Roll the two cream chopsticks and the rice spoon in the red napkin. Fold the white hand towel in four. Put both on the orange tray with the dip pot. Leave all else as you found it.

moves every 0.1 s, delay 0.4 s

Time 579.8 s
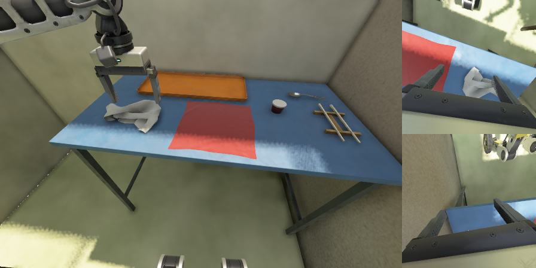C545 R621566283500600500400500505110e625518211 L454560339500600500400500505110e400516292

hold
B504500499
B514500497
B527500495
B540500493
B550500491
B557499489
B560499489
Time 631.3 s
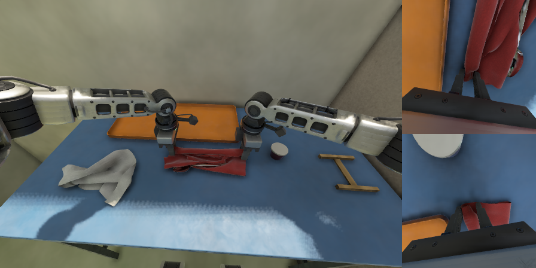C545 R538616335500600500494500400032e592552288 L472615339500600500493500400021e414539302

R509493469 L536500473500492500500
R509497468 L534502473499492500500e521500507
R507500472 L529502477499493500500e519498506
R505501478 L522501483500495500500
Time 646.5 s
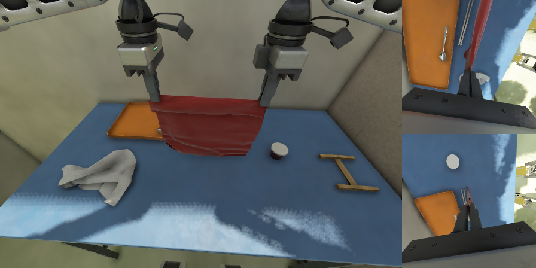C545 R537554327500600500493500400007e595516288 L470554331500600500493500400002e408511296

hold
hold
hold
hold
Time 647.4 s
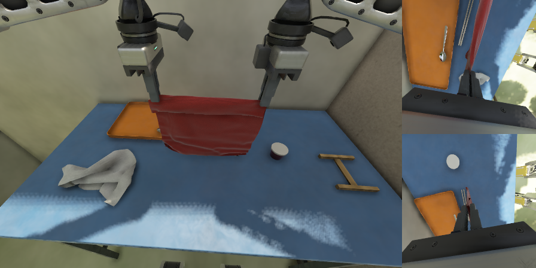C545 R536554327500600500493500400007e595516288 L470554331500600500493500400002e408511296

hold
R499512498 L499513497
R499525494 L498526493499500500500
R499534484499499500500 L497534483498500501500
R498537473498499499500 L497537474498500502500
R498537466497500498500 L498537467497500502500
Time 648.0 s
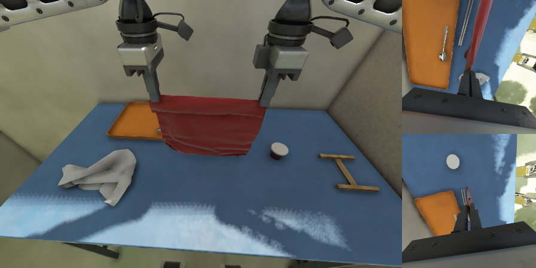C545 R536554327500600500493500400007e595517288 L470554331500600501493501400002e408512296

R498535465496500498500 L498535464496500502500
R498535464495500498500e505511497 L498534463495500503500
R498534463495500498500 L497534463495500503500e495512499
R498533463495500498500 L497534463495500503500e497511500
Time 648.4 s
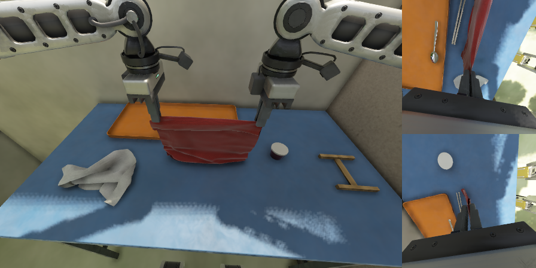C545 R536570318501600498494498400007e599524286 L469570322498600498493498400002e403518295

R498533463495500498500 L498534463496500503500
R498534463495499498500 L498534463496501503500
R498533463495499497500 L498533463495501503500
R498531463495500497500 L498531463495500502500
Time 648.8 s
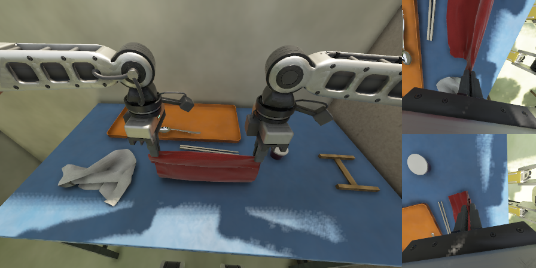C545 R535583304504600492494492400007e601528285 L468583308495600492494492401002e401523295

R498528464496500498500 L498528464496500502500
R498523466496500499500 L498523466497500502500
R498519468497500499500 L498518468497500502500
R498517469497499499500 L498516469497501502500e507511504
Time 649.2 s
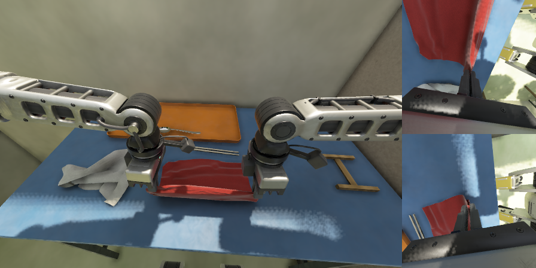C545 R533600285508598484494484401007e600538286 L467600289490598485494484402002e402532296

R498515470497499499500 L498516470497501502500
R499512475498500499500 L499513474
R499510480498500499500 L499510480498500501500
R499505489 L499505489
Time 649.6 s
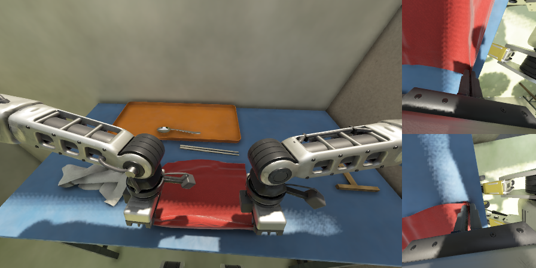C545 R532610270510597479494479402007e597546286 L466610274487597480494479402002e405539297

R500501497
L500500500
L500500500
R500499500 L500499500
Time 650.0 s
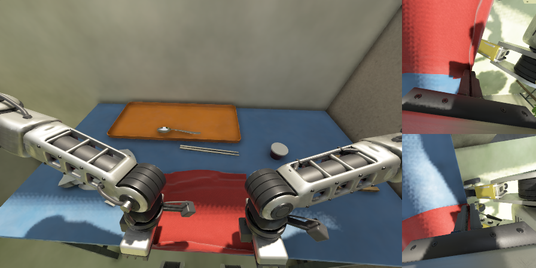C545 R532615260512596475494476403007e595551287 L465615264484596477494476403002e408544298

R500492501 L500492501
R500484501 L500484501
R500479499 L500479499
R500481497 L499480497
R500497497 L499497497
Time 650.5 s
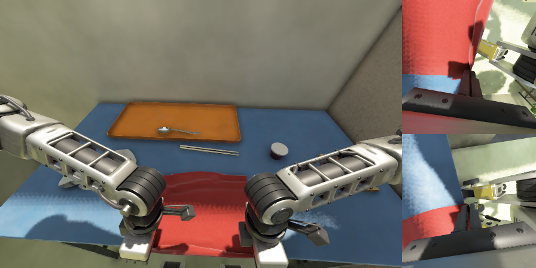C545 R532614259512596475494476403007e595550287 L466614264485596477494476403002e408543298

R500515497 L500516497
R500521498e497509499 L500521497
R500518499 L500517498
R500510499 L500510500
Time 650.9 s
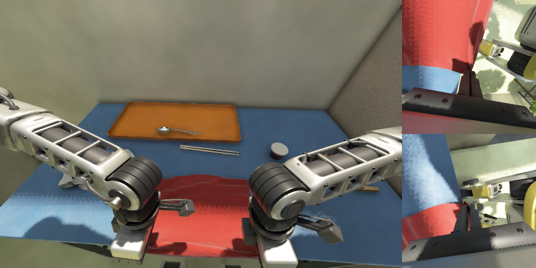C545 R532608259512596475494476403007e595547288 L465608263485596477494476403002e407540298

hold
hold
hold
hold
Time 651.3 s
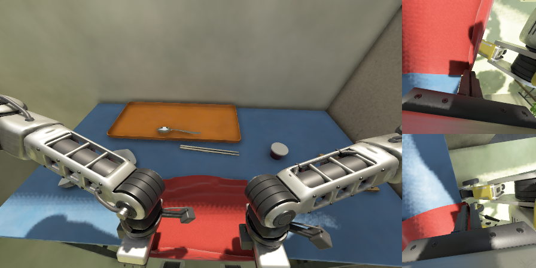C545 R532615258512596475494476403007e595550287 L465615262484596477494476403002e408544298

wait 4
R500499500500500500527
R500497500
R500493501
R500488503
R500478512
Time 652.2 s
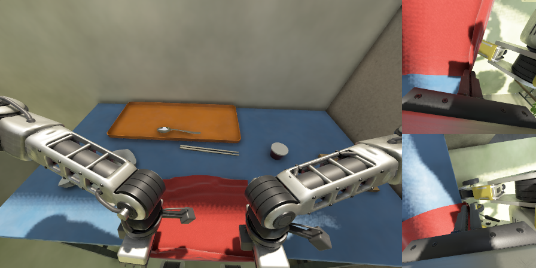C545 R532615258512596475494476403007e595550287 L465615262485596477494476403002e408544298

R499470522
R493476534502501500500
R488487543504502501500
R485495548504502502500
